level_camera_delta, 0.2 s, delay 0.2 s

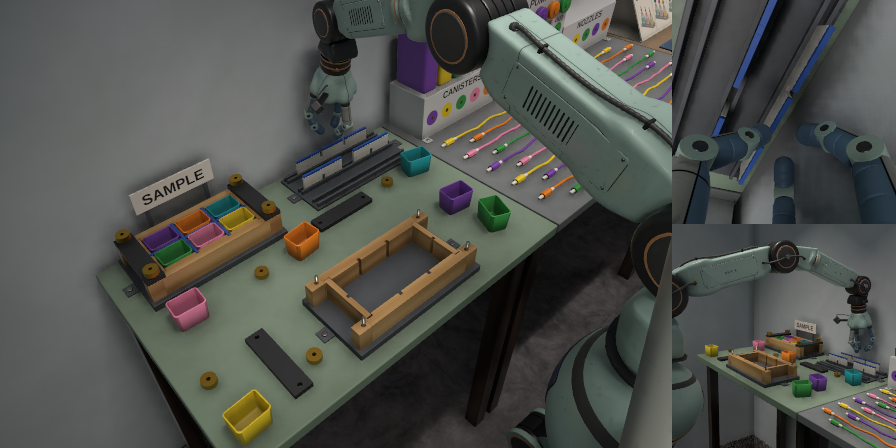R -43 630 1008, -11 99 13, -61 -17 77, 25, tips 0 -21 147, 18 10 147, -18 11 147. Base. Camera 1496, -3 67 74, 100 5 0

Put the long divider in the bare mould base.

R499509500500499500501t500500500i501500500m500500500
